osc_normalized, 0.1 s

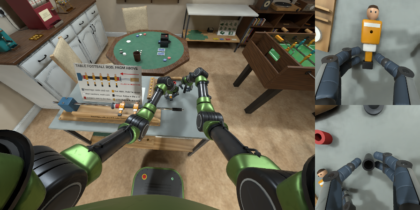R 788 -189 828, 25 -7 -97, -26 -97 0, 27, tips 0 -22 146, 12 21 147, -12 22 147. L 710 -68 805, 21 4 -98, 19 -98 0, 30, tips 0 24 145, 12 -22 147, -12 -22 146. Base. Camera 108 4 1543, 57 4 -82, 6 -100 0

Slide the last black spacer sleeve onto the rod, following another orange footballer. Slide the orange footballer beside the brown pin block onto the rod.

[0.000, 0.000, 0.000, 0.000, 0.000, 0.000, 0.74, 0.000, 0.016, 0.000, 0.000, -0.015, 0.000, 0.000, -0.014, 0.000, 0.000, 0.000, 0.000, 0.000, 0.000, 0.000, 0.65, 0.000, -0.009, 0.000, 0.000, 0.017, 0.000, 0.000, 0.013, 0.000, 0.000, 0.000, 0.000]
